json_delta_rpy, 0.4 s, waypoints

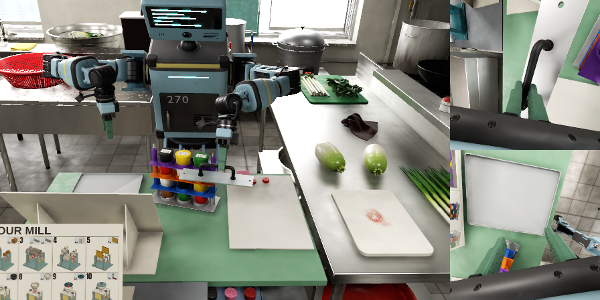R 440 -285 1108, 1 -3 -100, -92 -39 0, 66. L 648 131 1083, 51 -10 -85, -84 16 -52, 11. Base. Camera 1737 84 1733, -88 4 -47, 4 100 3

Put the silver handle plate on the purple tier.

{"right": {"position": {"x": -4.7, "y": -21.0, "z": 0.2}, "rotation": {"roll": 1.0, "pitch": 1.0, "yaw": 0.0}}, "left": {"position": {"x": -54.6, "y": -78.4, "z": 62.4}, "rotation": {"roll": 0.0, "pitch": -0.1, "yaw": -3.3}, "grip": 0.00}, "base": {"forward": -0.2, "left": 0.0, "turn_left": 0.0}}
